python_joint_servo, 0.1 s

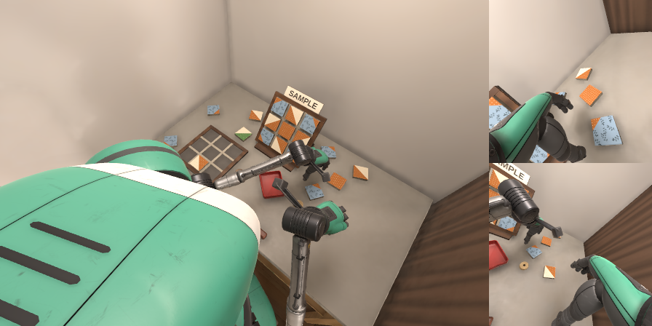R joints 21 0 -45 128 -14 -114 38, 364 9 244, 0 0 -100, 100 0 0, 96, tips 15 -12 123, 21 106 124, 4 106 125, -13 107 122, -28 104 102. L joints 19 12 -14 94 4 -72 21, 549 192 87, 1 -2 -100, -100 -10 -1, 74, tips 15 -2 124, 24 -91 126, 7 -91 126, -10 -40 66, -22 -39 59. Torso joints 371. Base. Camera 91 -81 890, 26 47 -85, 87 -50 -1
right.servo_j([0.359, 0.002, -0.782, 2.233, -0.238, -1.998, 0.657])
right.gripper.move(0.096)
right.move_thumb(0.015, -0.012, 0.123)
right.move_index(0.021, 0.106, 0.124)
right.move_middle(0.004, 0.106, 0.125)
right.move_ring(-0.013, 0.107, 0.122)
right.move_little(-0.028, 0.104, 0.102)
left.servo_j([0.324, 0.211, -0.236, 1.635, 0.078, -1.256, 0.364])
left.gripper.move(0.074)
left.move_thumb(0.015, -0.002, 0.124)
left.move_index(0.024, -0.091, 0.126)
left.move_middle(0.007, -0.091, 0.126)
left.move_ring(-0.010, -0.040, 0.066)
left.move_little(-0.022, -0.039, 0.059)
torso.move(0.371)
base.move(0.000, 0.000, 0.000)

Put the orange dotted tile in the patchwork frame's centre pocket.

right.servo_j([0.357, 0.004, -0.781, 2.234, -0.236, -1.995, 0.658])
left.servo_j([0.532, 0.179, -0.405, 1.374, -0.010, -1.228, 0.630])
left.gripper.move(0.075)
left.move_ring(-0.010, -0.040, 0.065)
left.move_little(-0.021, -0.039, 0.059)
torso.move(0.372)
